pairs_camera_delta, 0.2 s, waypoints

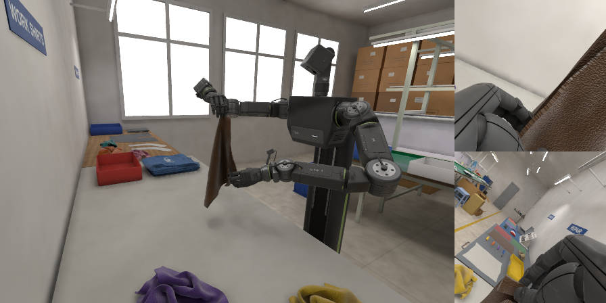R -17 -137 843, 20 95 -22, 40 -29 -87, 0, tips 16 37 103, 17 49 106, 3 45 104, -10 41 103, -24 43 92. L 26 91 874, -67 12 74, 72 -15 68, 18, tips 13 -25 104, 18 -55 105, 4 -58 105, -10 -54 102, -23 -56 92. Base. Camera 514, 3 -97 -24

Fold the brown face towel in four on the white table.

R: position x=+0 y=+0 z=+0 thumb thumb_x=-1 thumb_y=+15 thumb_z=-7 index index_x=+0 index_y=-15 index_z=-6 middle middle_x=+1 middle_y=-3 middle_z=-1 ring ring_x=+0 ring_y=+0 ring_z=+0 | L: position x=+0 y=+0 z=+0 grip=+1 thumb thumb_x=+0 thumb_y=+1 thumb_z=+0 index index_x=+0 index_y=+0 index_z=+1 middle middle_x=+0 middle_y=+0 middle_z=+1 ring ring_x=+0 ring_y=+2 ring_z=+0 little little_x=+0 little_y=+2 little_z=+0 | base forward=+0 left=+0 turn_left=+0.0
